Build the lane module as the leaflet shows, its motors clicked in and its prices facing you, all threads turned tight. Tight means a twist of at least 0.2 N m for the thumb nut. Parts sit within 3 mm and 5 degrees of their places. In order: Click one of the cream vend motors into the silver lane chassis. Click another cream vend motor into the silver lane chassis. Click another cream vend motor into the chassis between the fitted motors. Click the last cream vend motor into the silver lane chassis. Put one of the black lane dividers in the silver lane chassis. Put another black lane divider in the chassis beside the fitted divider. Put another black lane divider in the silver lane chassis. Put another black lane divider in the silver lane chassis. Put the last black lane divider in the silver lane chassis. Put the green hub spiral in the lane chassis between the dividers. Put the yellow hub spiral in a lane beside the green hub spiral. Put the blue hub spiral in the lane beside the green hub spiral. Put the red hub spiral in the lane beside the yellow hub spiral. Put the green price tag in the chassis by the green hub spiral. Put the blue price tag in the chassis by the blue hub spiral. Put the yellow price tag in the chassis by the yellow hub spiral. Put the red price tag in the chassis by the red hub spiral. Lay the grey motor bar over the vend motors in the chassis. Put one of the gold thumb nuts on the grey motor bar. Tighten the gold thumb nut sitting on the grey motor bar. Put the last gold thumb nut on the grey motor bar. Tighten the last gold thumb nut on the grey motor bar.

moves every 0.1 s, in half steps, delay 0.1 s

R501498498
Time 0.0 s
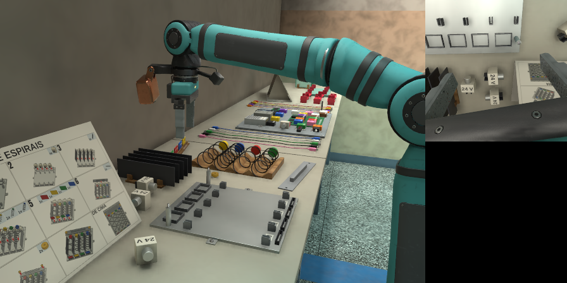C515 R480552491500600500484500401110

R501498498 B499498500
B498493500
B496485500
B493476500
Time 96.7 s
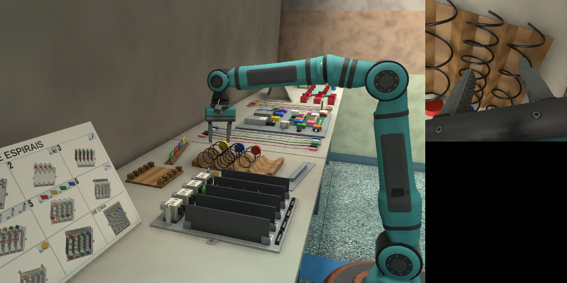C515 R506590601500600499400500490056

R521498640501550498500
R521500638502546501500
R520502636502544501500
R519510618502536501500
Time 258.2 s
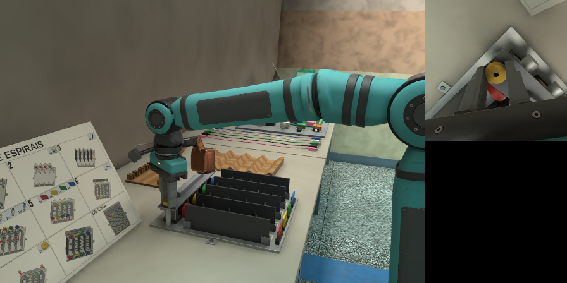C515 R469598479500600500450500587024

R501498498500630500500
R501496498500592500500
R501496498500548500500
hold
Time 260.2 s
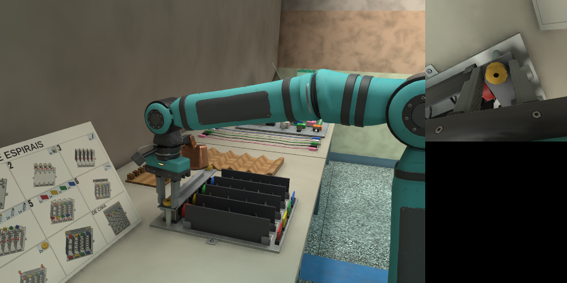C515 R469598478501600500413501549034

R501496498499362502500
R501498498502362501500
R503498499502362501500
R503498497502362501500
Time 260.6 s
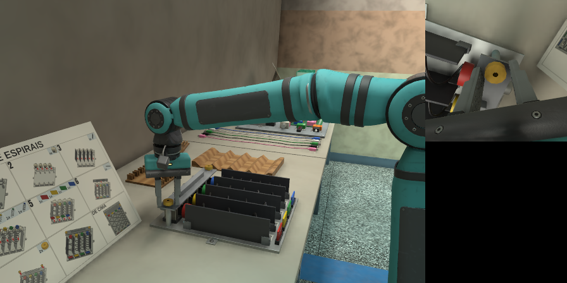C515 R469598479500600500402500479034

R503496499499360502500
R501498498499360502500
R501498498500362500500
R501498498500362500500
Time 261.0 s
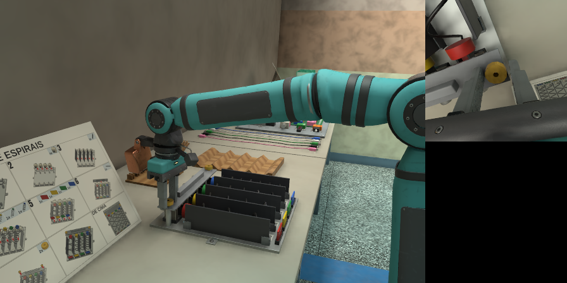C515 R469598478500600500460500408034

R503496499500362500500
R503496499498362499500
R503498499500362500500
R501498498500362500500
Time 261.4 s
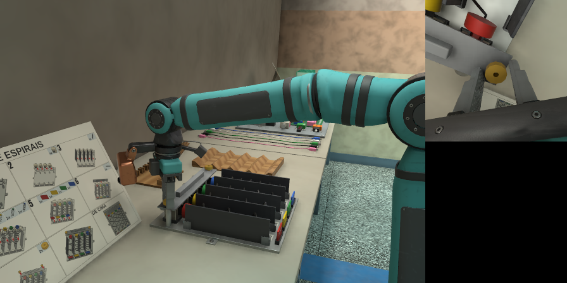C515 R469598478500600500541500409034

R501498498500362500500
R501496498500362500500
R501498498498362499500
R503498499498362499500
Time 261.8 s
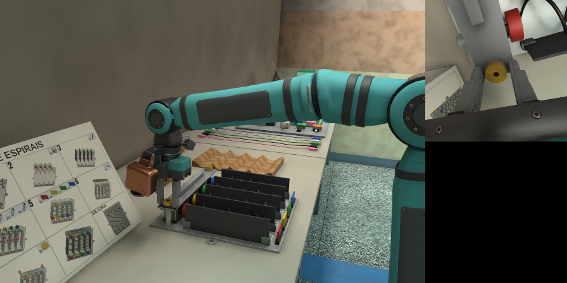C515 R469598478500600500591500459034

R503498499500368500500
R503498499500408500500
R501496498500452500477
R501498498
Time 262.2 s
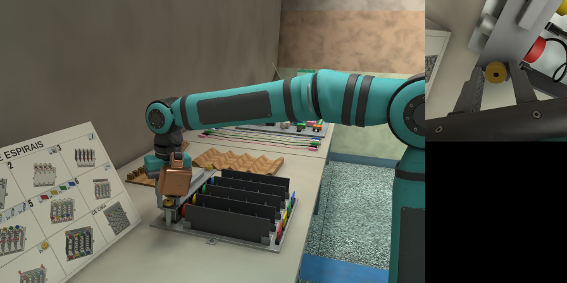C515 R469598478500600500593500537034

hold
hold
R501498498500508500490
R501498498500546500490
R501498498500592500490
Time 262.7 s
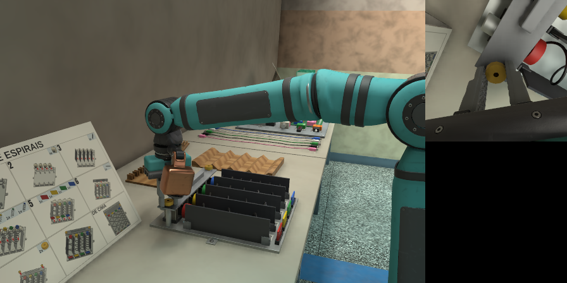C515 R469598478500600500592500540025

R501498498500626500500
R501498498500638500500
R501498498500638500500
R501498498500638500500
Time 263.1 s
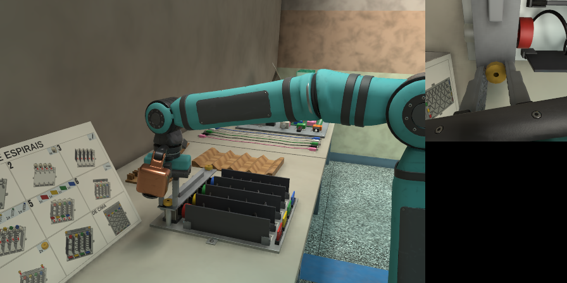C515 R469598478500600499599500488024

R501498498502638501500
R501498498502638501500
R501498498502638501500
R501498498500638500500
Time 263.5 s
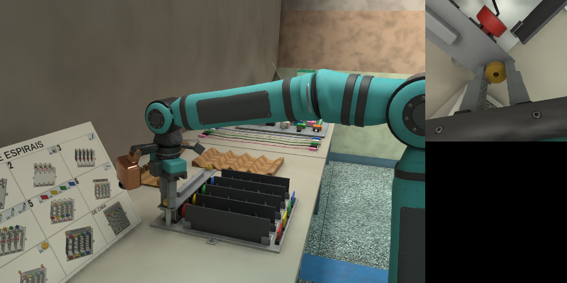C515 R469598478500600499549500413024

R501498498500638500500
R501498498502640501500
R501498498502640501500
R501498498501638498500
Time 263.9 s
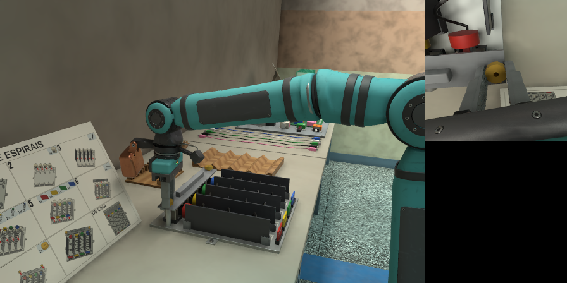C515 R469598479500600499468499405024

R501498498501638498500
R501498498501638498500
R501498498501638498500
R502498496501638498500
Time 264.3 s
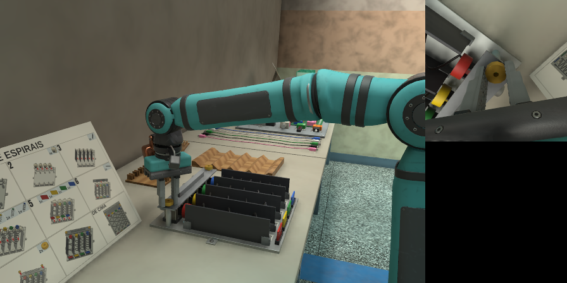C515 R469598479500600500408500460024

R502498496501638498500
R502498496501638498500
R501498498500638500500
R501498498500638500500
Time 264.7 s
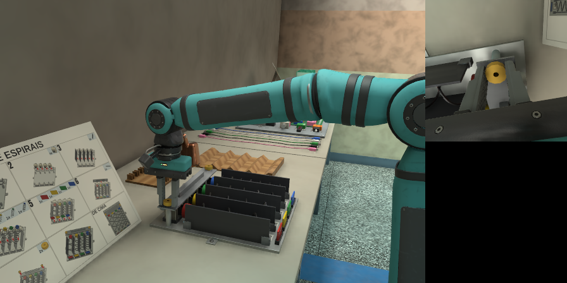C515 R469598479500600500409500541024

R501498498500640500500
R501498498500640500500
R501498498500638500500
R501498498500630500500
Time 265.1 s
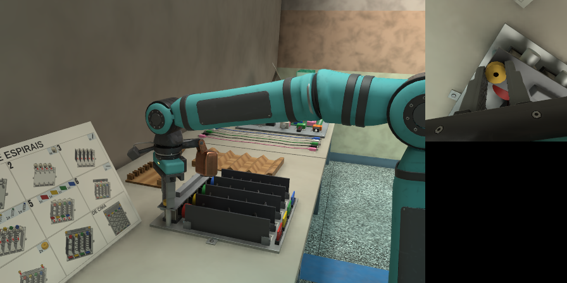C515 R469598479500600500469500595024

R501498498500592500500
R501498498500548500500
hold
hold
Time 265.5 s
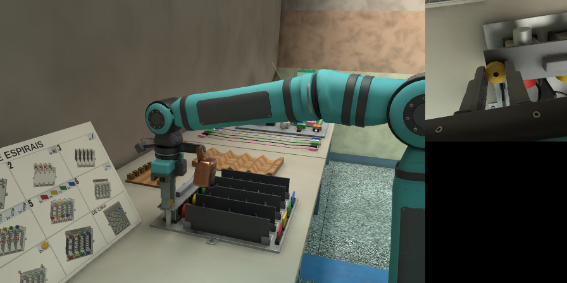C515 R469598478500600500529500596024

hold
R501498498500500500510
hold
hold
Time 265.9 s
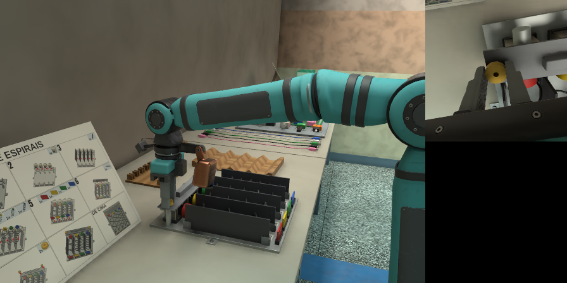C515 R469598478500600500530500595034

hold
R503496499500492500500
R501496498500454500500
R501496498500408500500
